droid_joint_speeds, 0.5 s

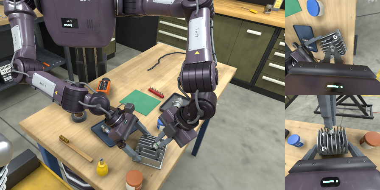R joints 40 -5 -52 69 -42 -35 -144, 524 248 33, 28 69 -67, 93 -38 0, 99. L joints 105 42 -129 66 -65 46 63, 547 304 78, -16 -39 -91, 77 53 -37, 11. Torso joints 769. Base. Camera 968 176 588, -79 10 -60, 8 99 7

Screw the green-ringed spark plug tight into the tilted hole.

[0.00, 0.00, 0.00, 0.00, 0.00, 0.00, 0.00, 0.19, 0.02, 0.00, -0.03, 0.02, 0.04, 0.00, -1.97, 1.00, 0.001, 0.000, 0.000, 0.000]
